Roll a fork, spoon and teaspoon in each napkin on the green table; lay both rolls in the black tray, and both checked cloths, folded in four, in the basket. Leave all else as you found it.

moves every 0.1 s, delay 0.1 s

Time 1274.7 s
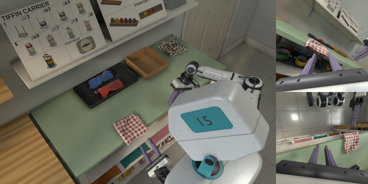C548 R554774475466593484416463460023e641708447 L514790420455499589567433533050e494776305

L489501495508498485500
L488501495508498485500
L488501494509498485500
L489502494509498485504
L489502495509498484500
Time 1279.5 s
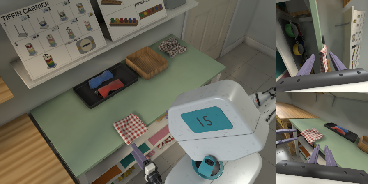C548 R544771453412542521520493598023e667702427 L498791412446500584500400500065e492777295

R477509498478515516500
R477510495475516519500
R479512492472517521500
R481512490470517522500
R485511488469517523500
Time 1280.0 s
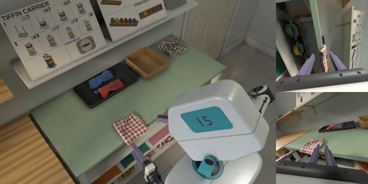C548 R531776451408522532539547579023e654714439 L498791413446500584500400500065e492777295

R490510486469516524500
R495510485470515524500
R499509484472514523500
R502508484474512521500e480533495
R504506486478511519500e482528494
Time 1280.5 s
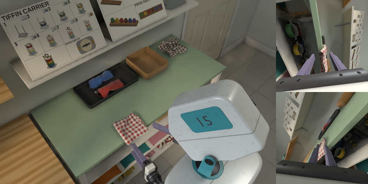C548 R528782442414505550522594527023e640735441 L498791413446500584500400500065e492777295

R505505488482509516500e485523493
R504504490487507512500e489517495
R503503494492504508500
R502502497496502504500
hold
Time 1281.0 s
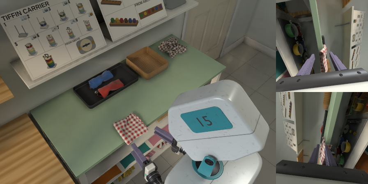C548 R530784437420500561500600500023e633746438 L498791412446500584500400500065e492777295

hold
hold
R497501500500500500509 L499500501
R494504499500501500529 L498499502500500500497
R490508498 L497499504
R487511497500502499540 L497498505
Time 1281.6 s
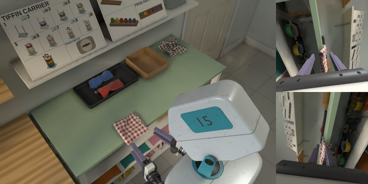C548 R528786437421500561500600500036e632748438 L498791413446500584500400500065e492777296

R486511498500502499521 L496498506
R485510500500501500505 L495498507
R486507503 L494499508
R488503506 L494499508
R490501508 L494499508
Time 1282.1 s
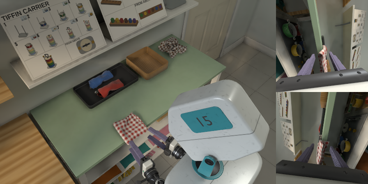C548 R520791437423500563500600500070e625754435 L495790417446500584500400500062e492776298

R490500509 L494500508
R490500509 L494500508
R491500509 L494500507
R492499509e493497504 L495500506
R493500508 L495500506
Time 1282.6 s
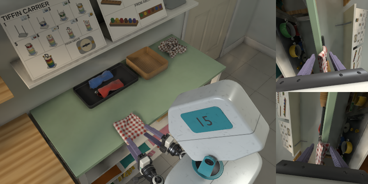C548 R515791442422500563500600500070e622754436 L492790421446500584500400500062e491776301

R495500506 L496500504
R497500504 L498500503
R498500502
hold
hold
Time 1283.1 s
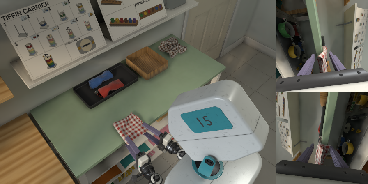C548 R513791444422500563500600500070e620753437 L490790423446500584500400500062e491775302

hold
R501500499500501500497 L501500499500500500495
L501500499500500500487
R502499499500500500500
R502499498 L500499500500500500479
R502499498500500500489 L501498499
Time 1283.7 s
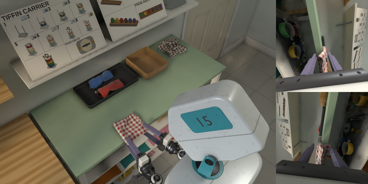C548 R513790444423500564500600500067e620753437 L491790423446500584500400500041e491775302

R502499498500500500483 L500498499500500500493
R503499499
R503499499500500500491 L500499500500500500493
R502499499
R500499499500500500490 L500499500500500500490
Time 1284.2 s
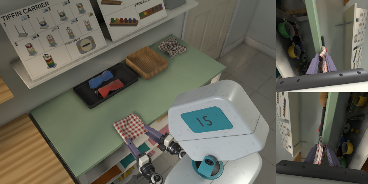C548 R515790443423500564500600500041e621753437 L491789422446500584500400500027e490775301

R500498499 L500500500500500500490
R500498500500500500491 L500500500500500500496
R500498500 L500499500
hold
hold
